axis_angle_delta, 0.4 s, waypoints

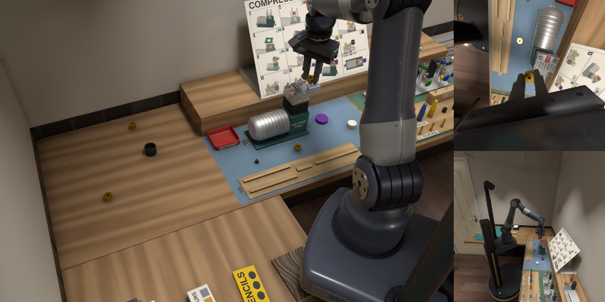R 336 -344 231, 0 0 -100, 99 -16 0, 20. Base. Camera 79 685 964, 32 -63 -71, -89 -46 1

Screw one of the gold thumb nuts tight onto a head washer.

position: 3.3 1.0 -2.0; rotation: -0.01 -0.01 1.00 35.3; gripper: 0.0
base: 0.0 0.0 0.0
